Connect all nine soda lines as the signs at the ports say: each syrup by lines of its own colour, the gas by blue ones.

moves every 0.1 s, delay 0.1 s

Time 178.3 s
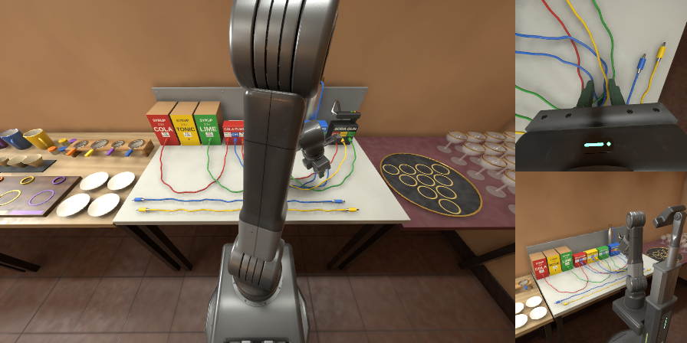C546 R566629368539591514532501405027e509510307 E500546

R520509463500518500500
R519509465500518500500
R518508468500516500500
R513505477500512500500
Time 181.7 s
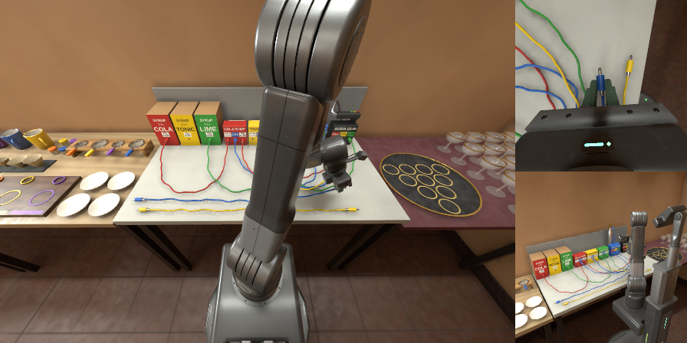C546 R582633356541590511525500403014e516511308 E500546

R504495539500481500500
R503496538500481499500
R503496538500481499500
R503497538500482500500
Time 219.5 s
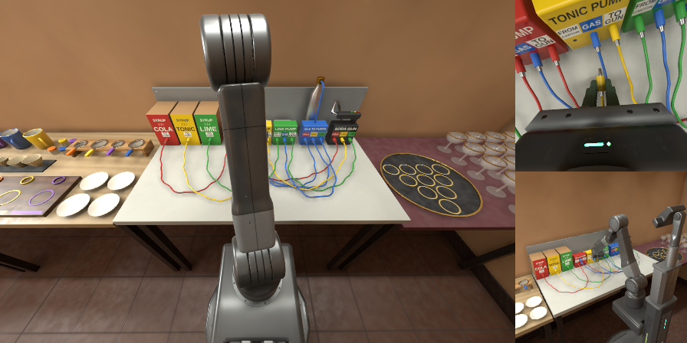C546 R500634421508590542598500481014e493517329 E500546

R487508525501487500500
R494509521500490500500
R498510517500494500500
R500508512
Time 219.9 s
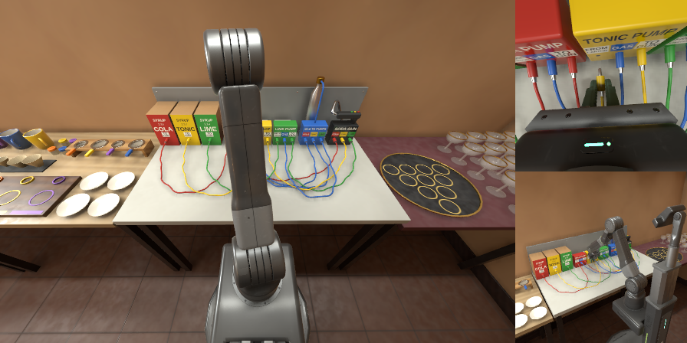C546 R495638432501590543600499499014e491522338 E500546

R500503505
hold
R500499499
hold
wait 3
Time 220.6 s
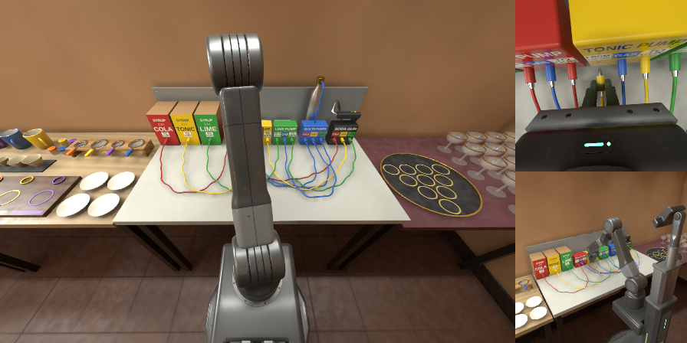C546 R495639435501590543600499500014e491524341 E500546

hold
R500500499
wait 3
R500499502500499501500
R500499506
R500499509
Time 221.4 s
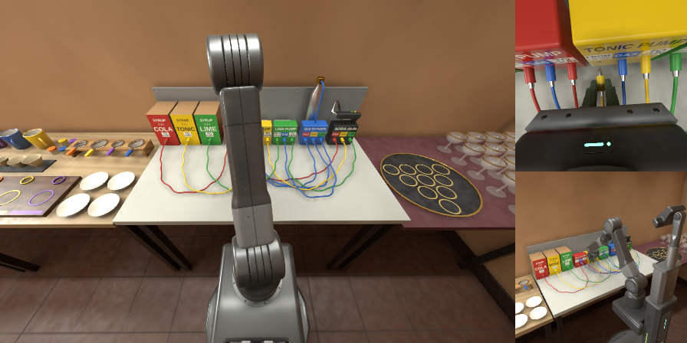C546 R495640435500590543600500500014e491524342 E500546

R500499510
R500500510501500500500
R500500511502500500500
R500501513502500500500
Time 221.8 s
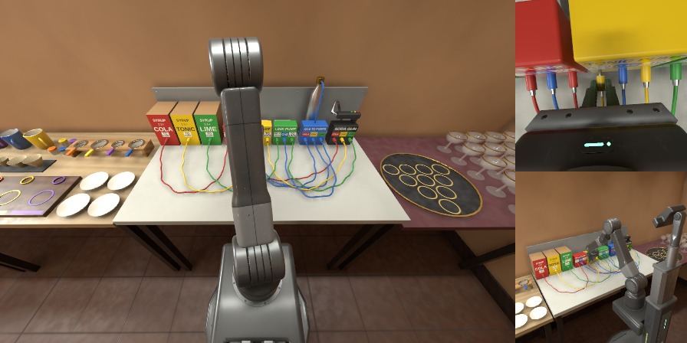C546 R495639439500590543600500500014e491526345 E500546

R500502513502500500500
R499502516503500500500
R499503518504500500500
hold
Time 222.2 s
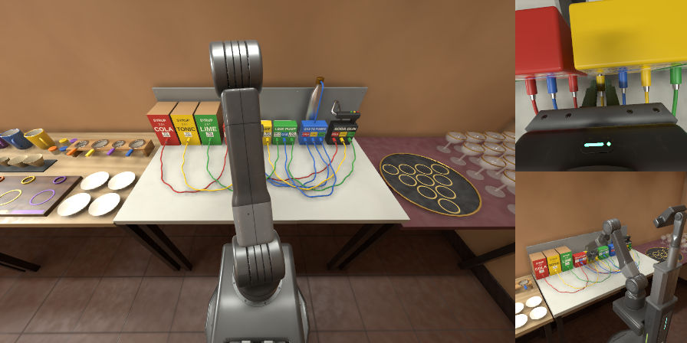C546 R495640442500590543600500500014e491527347 E500546

R499502513
R499501506501499501500
R500499498499499501500
R500498497
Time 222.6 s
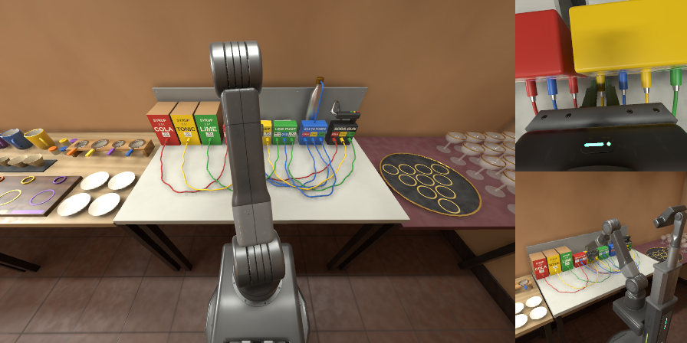C546 R495639442500590543600500500014e491527347 E500546

hold
hold
R499498498500500500513
hold
hold
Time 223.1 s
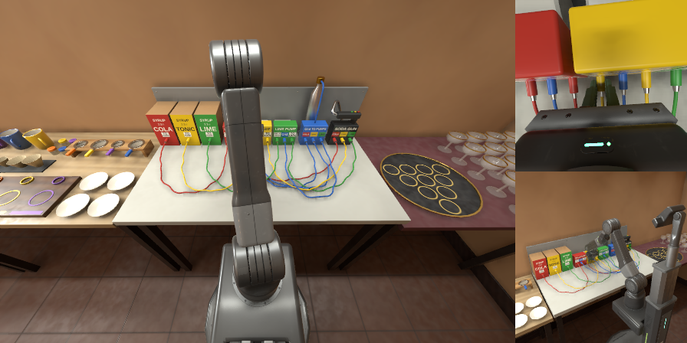C546 R495640441499591542600500500014e491527345 E500546

hold
hold
hold
R501497497
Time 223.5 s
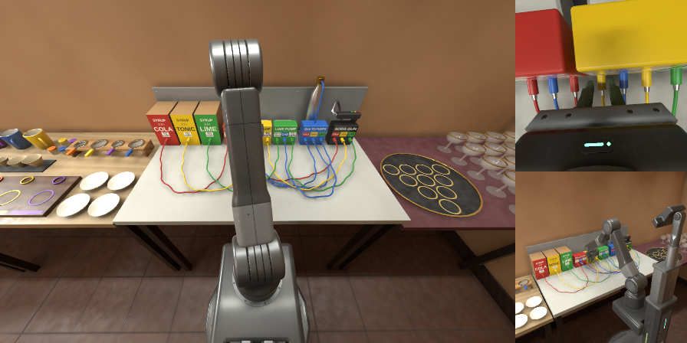C546 R495639441499591542600500501027e491526345 E500546

R501483488
R501468476
R500460468501500500500
R500461465502500500500
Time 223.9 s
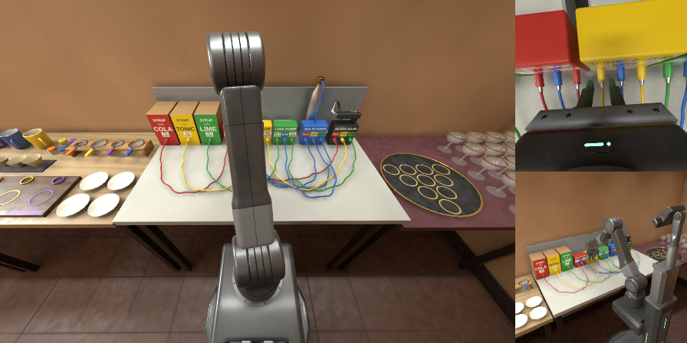C546 R495632435499591542600500501027e492522338 E500546

R501462462503500500500
R501463461503500500500
R501464461503500500500
R501465462502500500500
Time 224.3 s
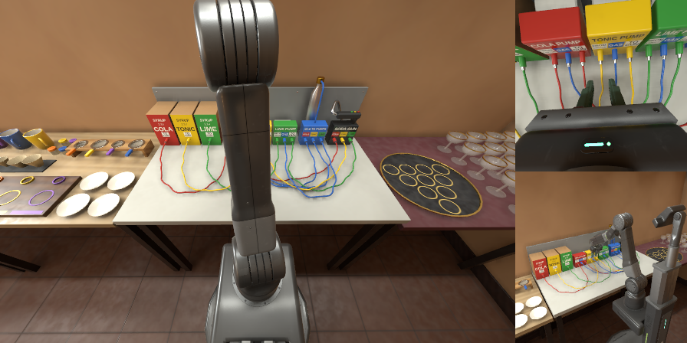C546 R495616420499589546600500501027e495512316 E500546

R500467464502500500500
R500472469502500500500
R501483481
hold
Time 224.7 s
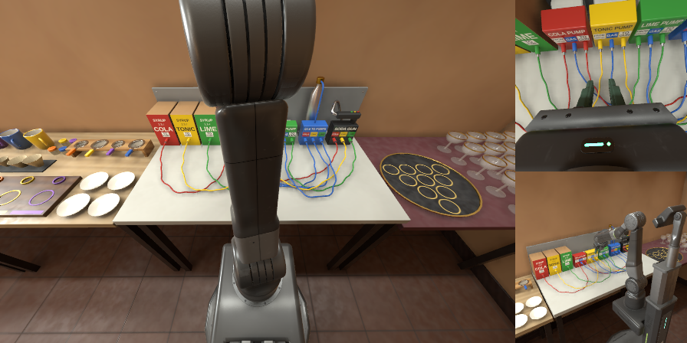C546 R495602405499587550600500501027e499508294 E500546

hold
hold
hold
hold
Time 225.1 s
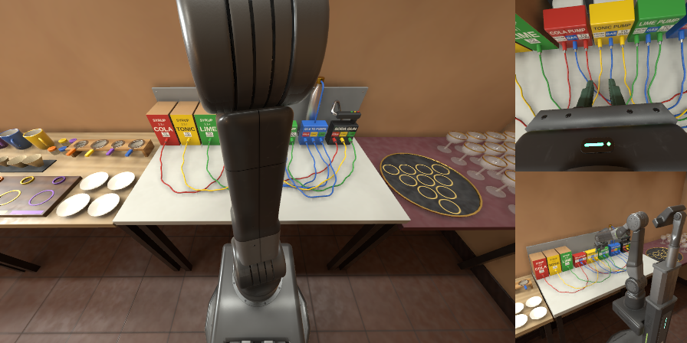C546 R495600403499587549600500501027e499507292 E500546

hold
R499500500
hold
hold
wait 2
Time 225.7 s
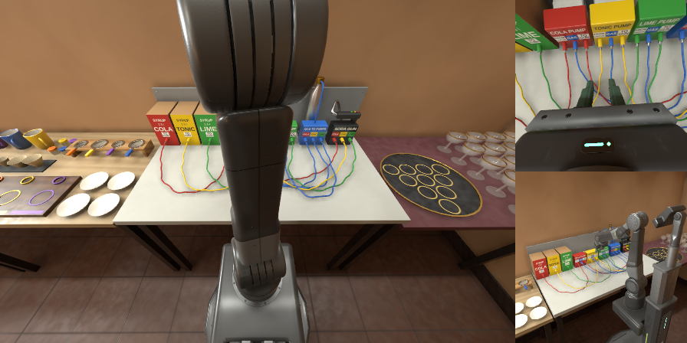C546 R495600403499587549600500501027e499507292 E500546

hold
hold
hold
hold
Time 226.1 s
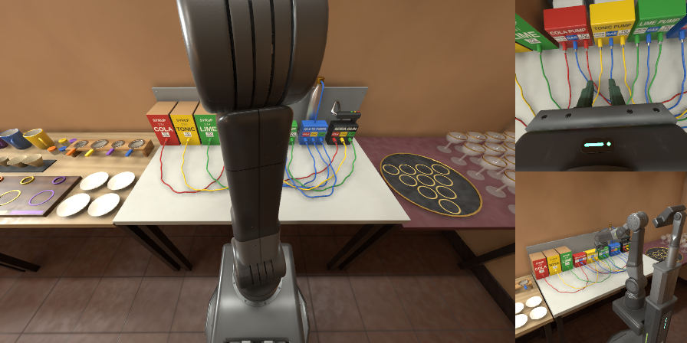C546 R495600403499587549600500501027e499507292 E500546

hold
hold
hold
hold
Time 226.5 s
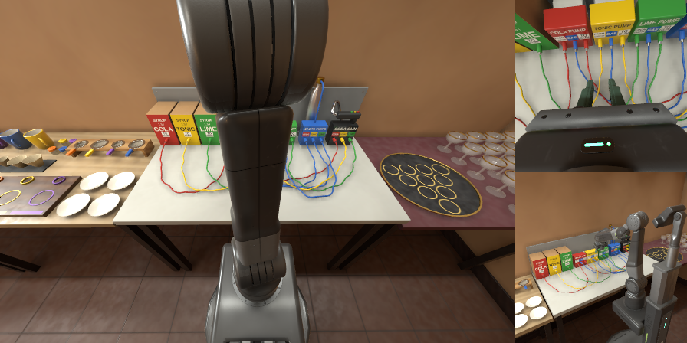C546 R495600403499587549600500501027e499507292 E500546

done
